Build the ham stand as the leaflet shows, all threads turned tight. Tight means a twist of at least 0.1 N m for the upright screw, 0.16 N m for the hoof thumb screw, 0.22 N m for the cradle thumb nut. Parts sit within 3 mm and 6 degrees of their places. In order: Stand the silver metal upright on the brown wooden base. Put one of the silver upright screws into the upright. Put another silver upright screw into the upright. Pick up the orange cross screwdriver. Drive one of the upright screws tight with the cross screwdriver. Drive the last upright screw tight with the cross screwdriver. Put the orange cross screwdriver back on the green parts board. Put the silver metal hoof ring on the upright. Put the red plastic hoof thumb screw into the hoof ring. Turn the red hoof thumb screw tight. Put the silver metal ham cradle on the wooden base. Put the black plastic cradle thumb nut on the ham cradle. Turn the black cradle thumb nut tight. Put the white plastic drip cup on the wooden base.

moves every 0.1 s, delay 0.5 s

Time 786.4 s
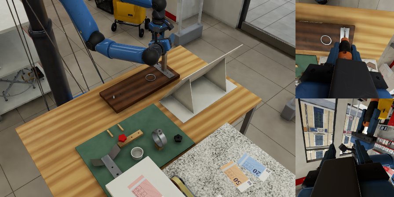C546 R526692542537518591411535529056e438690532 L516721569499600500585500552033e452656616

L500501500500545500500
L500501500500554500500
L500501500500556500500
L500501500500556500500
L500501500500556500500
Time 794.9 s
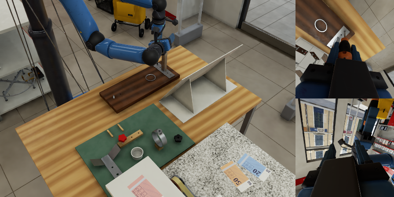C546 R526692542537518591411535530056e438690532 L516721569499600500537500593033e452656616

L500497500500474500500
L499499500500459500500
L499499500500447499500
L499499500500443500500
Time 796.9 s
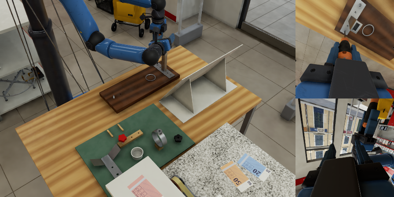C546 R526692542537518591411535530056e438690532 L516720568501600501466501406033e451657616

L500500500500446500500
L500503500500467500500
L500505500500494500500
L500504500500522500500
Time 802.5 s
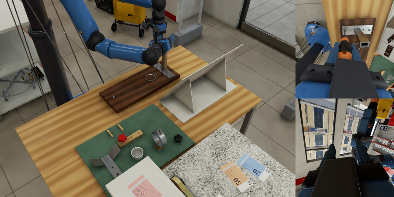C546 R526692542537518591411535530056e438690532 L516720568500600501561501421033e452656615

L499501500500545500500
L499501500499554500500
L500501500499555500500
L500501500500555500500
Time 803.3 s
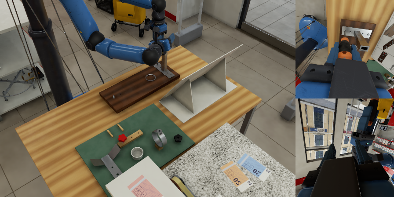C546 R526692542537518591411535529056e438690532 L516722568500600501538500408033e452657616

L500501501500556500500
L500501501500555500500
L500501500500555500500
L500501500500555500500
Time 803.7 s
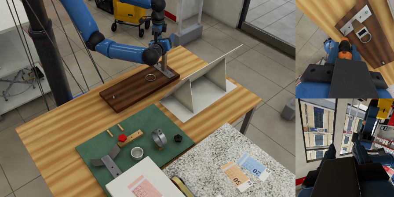C546 R526692542537518591411535529056e438690532 L516722568501600500455501410033e451658616

L500501501500555500500
L500501501500555500500
L500501500500555500500
L500501500500555499500
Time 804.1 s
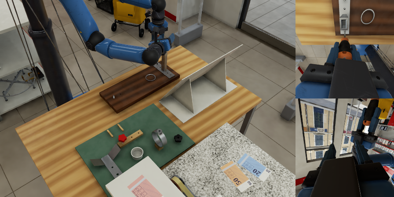C546 R526692542537518591411535529056e438690532 L516722569500600500403500475033e451658616

L500501500500556499500
L501501500500556500500
L501501500500555500500
R500500500 L500501500500555500500
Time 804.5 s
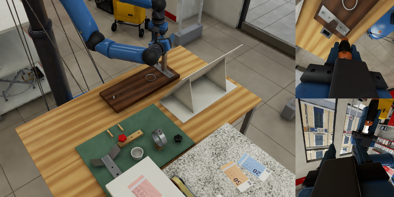C546 R526692542537518591411535530056e438690532 L516722569499600500418500557033e452657616

L500501500500551500500
L500500500499532500500
hold
L500500500500502500500
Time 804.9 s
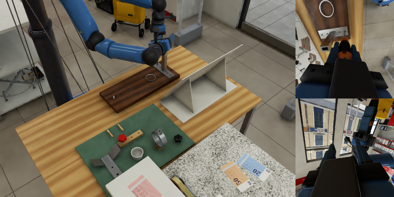C546 R526692542537518591411535529056e438690532 L516722569499600500489500599033e452656616

hold
hold
L500497500
L500494500500497500500
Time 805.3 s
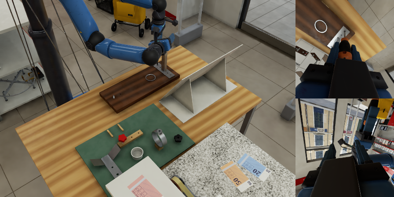C546 R526692542537518591411535529056e438691532 L516722569499600500538501593033e452657616

L500494500500487500500
L500497500500474500500
L499499500500459500500
L499499500500448499500
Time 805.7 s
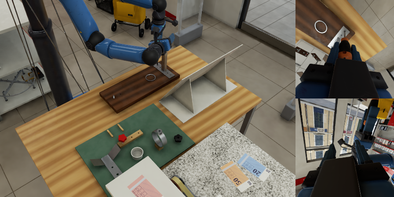C546 R526692542537518591411535530056e438691532 L516721569499600500538500592033e452657616

L499500500500443499500
L499500500500443500500
L500499500500442501500
L500499500500442500500
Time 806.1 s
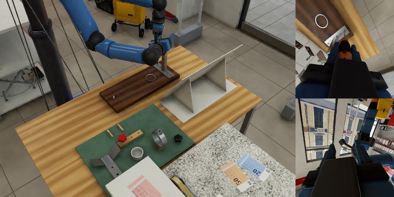C546 R526692542537518591411535529056e438690532 L516720569499600500500500600033e452657616

L499500500500442500500
L499500500500442500500
L500499500500442500500
L500499500500442500500
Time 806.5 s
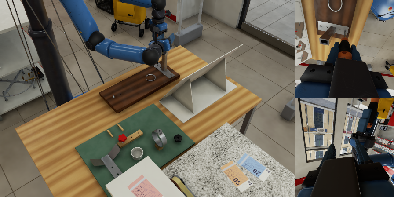C546 R526692542537518591411535529056e438690532 L516720569500600499422500563033e451658616

L499499500500442500500
L500499500500442500500
L500500500500442500500
L500500500500442500500
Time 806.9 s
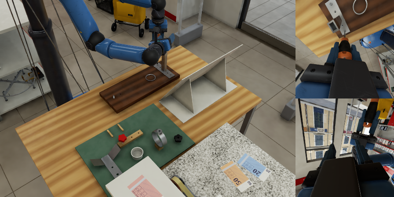C546 R526692542537518591411535529056e438690532 L516720569501600500402501478033e451658616

L500499500500443500500
L500499500500443500500
L500499500500442500500
L500499500500442500500
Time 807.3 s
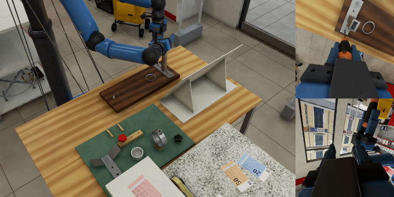C546 R526692542537518591411535530056e438690532 L516720568501600500456501410033e451658616

L501499500500442499500
L500500500500446499500
L500503500500467500500
L500506500500493500500
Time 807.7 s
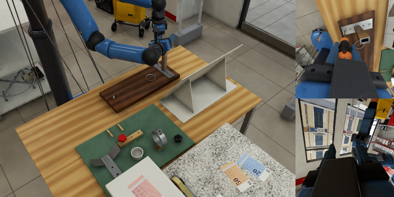C546 R526692542537518591411535530056e438691532 L516720568500600501542501409033e452657615

L500504500500522500500
L499502500499545500500
L499501500499554500500
L499500500500555500500
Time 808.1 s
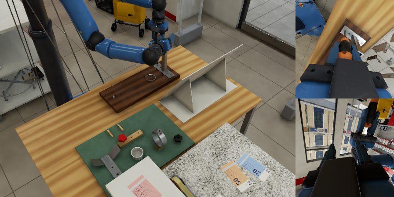C546 R526692542537518591411535529056e438691532 L516721568500600501592501461033e452656615

L499500500500555500500
L500501500500556500500
L500501500500556500500
L500501500500555500500
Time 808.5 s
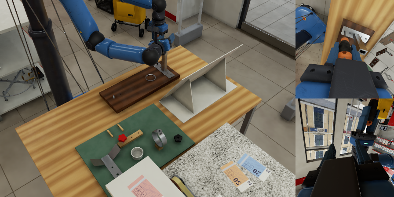C546 R526692542537518591411535529056e438690532 L516722568500600501557501418033e452656615

L500501500500555500500
L500501501500555500500
L500501501500555500500
L500501501500555500500
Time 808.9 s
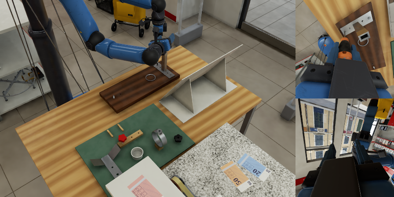C546 R526692542537518591411535529056e438690532 L516722568501600500475501403033e451657616

L500501501500556500500
L500501501500555500500
L500501500500555500500
L500501500500555500500
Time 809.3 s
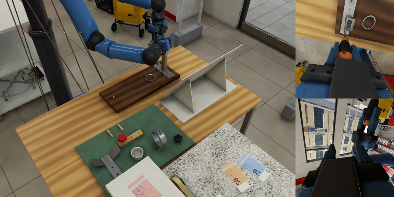C546 R526692542537518591411535530056e438690532 L516722568500600500411500455033e451658616

L500501500500555499500
L500501500500556499500
L500501500500556500500
L501501500500555500500
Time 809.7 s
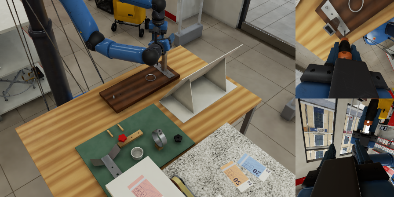C546 R526692542537518591411535529056e438690532 L516722569500600499408500538033e452657616

L501501500500555500500
L501500500499551500500
L500500500499532500500
hold
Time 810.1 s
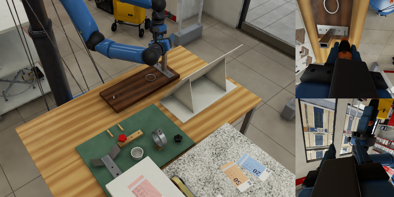C546 R526692542537518591411535529056e438690532 L516722569499600500469500595033e452657616

hold
hold
L500497500500500500500
L500494500500498500500
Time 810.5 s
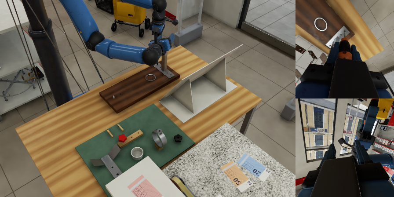C546 R526692542537518591411535529056e438691532 L516722569499600500537501593033e452656616

L500494500500487500500
L500497500500475500500
L500499500500461500500
L499499500500451500500
L499499500500448500500
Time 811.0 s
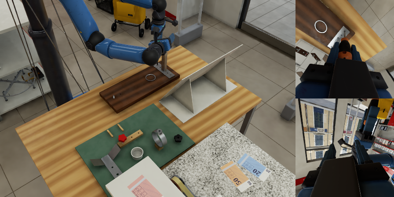C546 R526692542537518591411535530056e438691532 L516721569499600500538500593033e452657616

L499500500500446500500
L499500500501446500500
L499500500501447500500
L500499500500447500500
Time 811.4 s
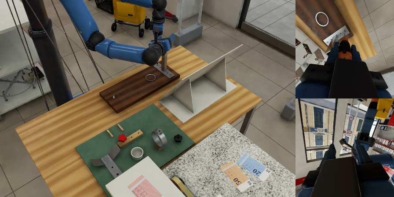C546 R526692542537518591411535529056e438690532 L516720569499600499491500600033e452657616

L500499500500446500500
L500499500500446500500
L499500500500446500500
L499500500500447500500
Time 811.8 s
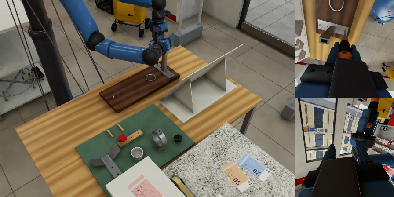C546 R526692542537518591411535529056e438690532 L516720569500600500421500561033e451658616

L500499500500446500500
L500499500500446500500
L500500500500450500500
L500503500500470500500
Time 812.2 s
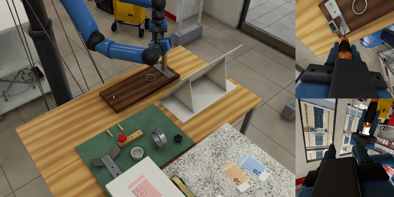C546 R526692542537518591411535529056e438690532 L516720569500600500402500482033e451658616

L500505500500490500500
L499504500
hold
hold
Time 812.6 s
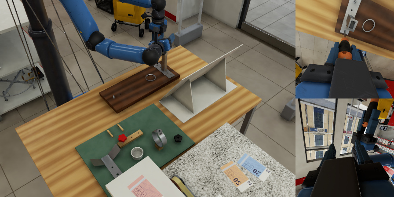C546 R526692542537518591411535530056e438690532 L516720568500600500446500416033e451658616

hold
hold
hold
L500501500
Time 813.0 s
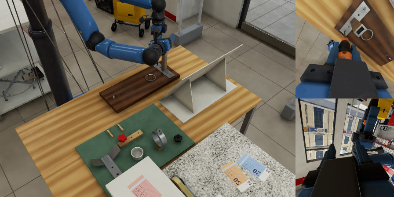C546 R526692542537518591411535529056e438690532 L516722568501600500462501407033e451657616

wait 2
L500502500500511500500
L500502500500523500500
L500502500500526500500
L500502500500527500500
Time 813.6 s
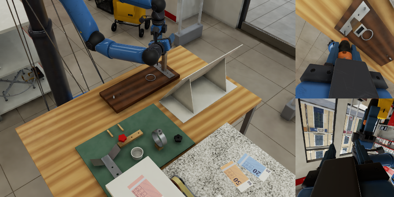C546 R526692542537518591411535529056e438690532 L516722568501600500462501407033e451657616

L500502501499527500500
L500502501499527500500
L500502500500527500500
L500502500500527500500
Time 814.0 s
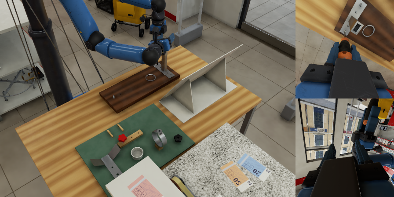C546 R526692542537518591411535529056e438690532 L516722568501600500439501421033e451657616

L500502500500527500500
L500502500500527500500
L500502500500527500500
L500502500500527500500
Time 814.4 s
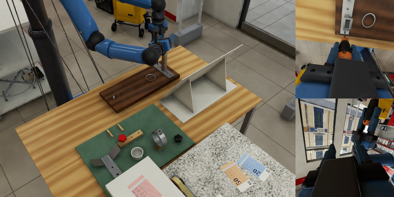C546 R526692542537518591411535529056e438690532 L516722568500600500412500452033e451658616

L500502501500527500500
L500502501499526500500
L500500500500496500500
hold
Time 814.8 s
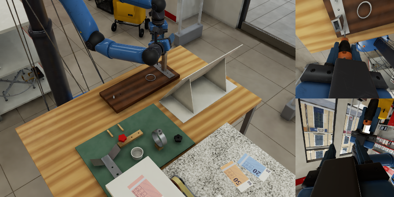C546 R526692542537518591411535529056e438690532 L516722568500600500400500491033e451657616

hold
L500500500500500500500
hold
L500500500500501500500
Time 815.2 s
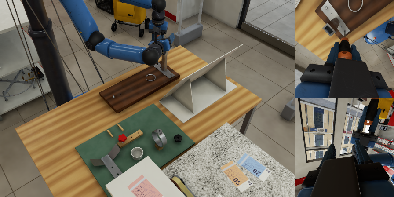C546 R526692542537518591411535529056e438691532 L516722569500600500401500511033e451658616

L500500500500507500500
L500500500500513500500
L500500500500515500500
L500500500500514500500
L500500500500509500500
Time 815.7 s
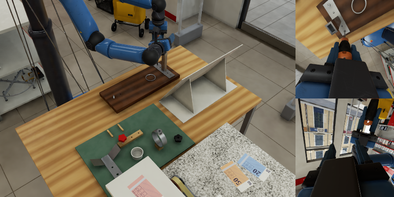C546 R526692542537518591411535530056e438690532 L516722568500600500400500507033e452657616

hold
L500500500500502500500
hold
hold
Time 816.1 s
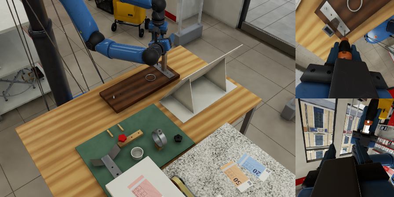C546 R526692542537518591411535529056e438690532 L516722568500600500404500527033e452657616

L500500500500499500500
L500499501500497500500
L500492502500497499500
L501484504500495500500
L504479512501484500500
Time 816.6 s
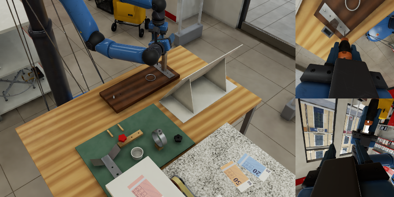C546 R526692542537518591411535529056e438690532 L516722568500600500404500530033e452657616

L507478520502471501500
L508482522502462502500
L508485521502457502500
L507488520502456502500
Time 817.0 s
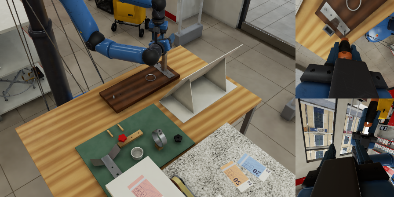C546 R526692542537517591411535530056e438691532 L516719569500600500403500524033e451658616

L507488520502455502500
L506488519502455503500
L507488519501455503500
L507489519501456503500
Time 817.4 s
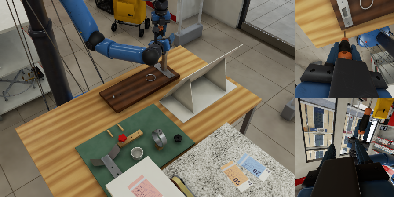C546 R526692542537518591411535529056e438690532 L520710578497600502405498470033e454658620

L507489520500456503500
L507489519499455503500
L507490519499455503500
L508489519499456502500
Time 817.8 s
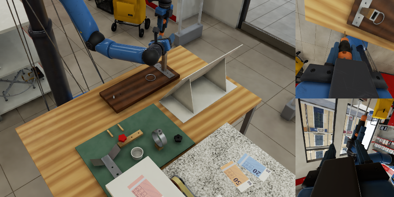C546 R526692542537517591411535530056e438690532 L523705587492600501447497415033e458656624

L508489519498456502500
L509489518498456502500
L509490518498456502500
L509490519497456501500
